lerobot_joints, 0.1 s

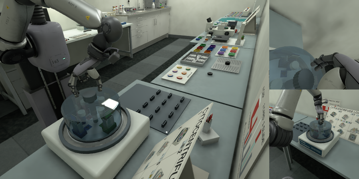R joints 141 -11 11 77 -18 -94 152, 474 -111 233, 1 0 -100, -68 -73 -1, 59, tips 9 4 104, 21 75 106, 5 75 106, -9 35 49. Torso joints 722. Base. Camera 853 -355 489, -52 67 -52, 81 59 -5
{"j1.pos": 140.7, "j2.pos": -10.9, "j3.pos": 11.1, "j4.pos": 77.5, "j5.pos": -17.5, "j6.pos": -93.5, "j7.pos": 152.2, "grip.pos": 73, "thumb_x.pos": 8.8, "thumb_y.pos": 4.0, "thumb_z.pos": 104.0, "index_x.pos": 21.4, "index_y.pos": 75.4, "index_z.pos": 105.8, "middle_x.pos": 5.1, "middle_y.pos": 75.3, "middle_z.pos": 105.6, "ring_x.pos": -9.0, "ring_y.pos": 34.9, "ring_z.pos": 49.1, "t1.pos": 722.0, "forward.pos": 0.0, "left.pos": 0.0, "turn_left.pos": 0.0}

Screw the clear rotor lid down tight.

{"j1.pos": 148.4, "j2.pos": -10.3, "j3.pos": 12.0, "j4.pos": 82.8, "j5.pos": -16.6, "j6.pos": -95.6, "j7.pos": 151.1, "grip.pos": 81, "thumb_x.pos": 11.5, "thumb_y.pos": 0.0, "thumb_z.pos": 104.9, "index_x.pos": 20.0, "index_y.pos": 78.0, "index_z.pos": 105.6, "middle_x.pos": 5.2, "middle_y.pos": 78.7, "middle_z.pos": 105.4, "ring_x.pos": -8.0, "ring_y.pos": 33.9, "ring_z.pos": 54.0, "t1.pos": 722.0, "forward.pos": -0.1, "left.pos": 0.1, "turn_left.pos": 0.0}
